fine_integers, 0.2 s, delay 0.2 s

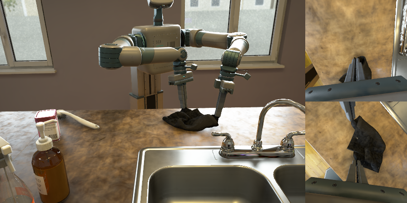R 506 -176 1068, 19 -1 -98, 8 -100 2, 4. L 676 -115 1068, -7 -15 -99, 80 -60 4, 3. Camera 1354 -935 1541, -77 52 -37, 57 82 -3
50570,-17556,106771,31094,1325,2950,430,67600,-11525,106837,27163,13471,-1909,310

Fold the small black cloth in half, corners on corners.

51023,-16844,113897,29605,6699,4308,578,66944,-5299,113925,25938,12712,-1574,0
